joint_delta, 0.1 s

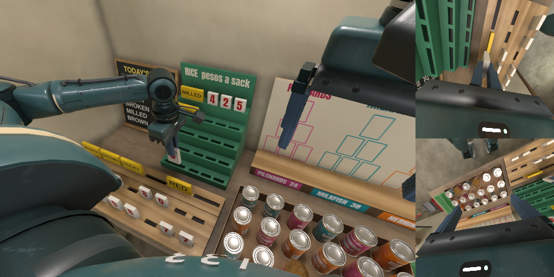R joints 123 16 -81 107 -54 97 -84, 288 3 471, 0 0 -100, 0 100 0, 110. L joints 55 78 -60 119 82 -89 139, 364 354 211, 0 0 -100, -99 -17 0, 11. Torso joints 490. Base. Head 34 43. Camera 98 47 623, 60 41 -68, 56 -83 0

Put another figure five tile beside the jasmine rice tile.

R499500500501500499500500 L541420519401491440465495 B500500500 E500500
